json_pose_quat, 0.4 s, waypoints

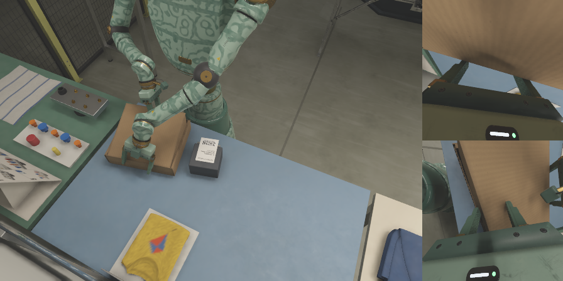R 305 -79 114, 31 27 -91, 92 17 36, 57. L 542 -37 57, 43 -13 -89, -10 98 -19, 100. Base. Camera 900 502 1060, -49 -26 -83, -43 90 -3
{"right": {"position": [0.305, -0.079, 0.114], "rotation": [0.036, 0.611, 0.763, 0.208], "gripper": 0.057}, "left": {"position": [0.542, -0.037, 0.057], "rotation": [0.217, -0.071, 0.970, -0.083], "gripper": 0.100}, "base": [0.000, 0.000, 0.000]}

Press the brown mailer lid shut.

{"right": {"position": [0.308, -0.080, 0.104], "rotation": [0.038, 0.611, 0.763, 0.208], "gripper": 0.055}, "left": {"position": [0.540, -0.037, 0.055], "rotation": [0.214, -0.065, 0.971, -0.080]}}
